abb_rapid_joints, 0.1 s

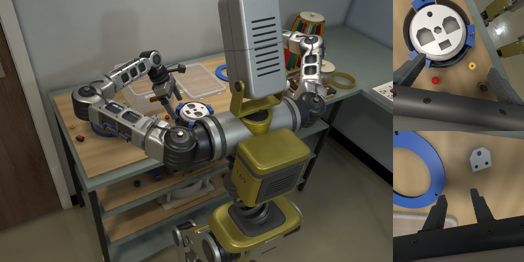R joints 109 42 -121 66 -69 80 85, 548 -341 896, -1 0 -100, -92 -39 0, 41. L joints 97 40 -92 102 120 -78 -64, 390 72 936, -26 -39 -88, -83 56 0, 106. Torso joints 331. Base. Camera -512 498 1705, 65 -38 -66, -44 -89 7
T_ROB_R: MoveAbsJ [108.9,42.4,-121.4,65.9,-69.3,79.8,84.8], vmax, fine, tool0;
T_ROB_R: g_MoveTo 40.9;
T_ROB_L: MoveAbsJ [96.5,39.7,-91.8,101.5,120.2,-78.5,-64.5], vmax, fine, tool0;
T_ROB_L: g_MoveTo 106.2;
Set_torso [331.3];
Set_base [0.0,0.0,0.0];

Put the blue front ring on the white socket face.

T_ROB_R: MoveAbsJ [103.7,35.8,-120.9,52.0,-67.0,79.6,92.2], vmax, fine, tool0;
